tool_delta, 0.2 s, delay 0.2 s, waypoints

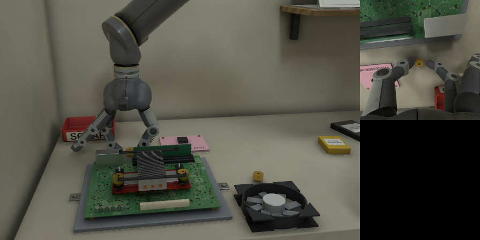R -126 373 845, -2 100 0, -100 -2 2, 31, tips 0 -28 176, 30 123 159, 0 26 178, -30 122 159. Base. Camera 398, 0 34 94, 100 0 0

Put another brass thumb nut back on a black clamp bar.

R500500500500500500489t500505500i500502498m500495500r500504496 B500500501
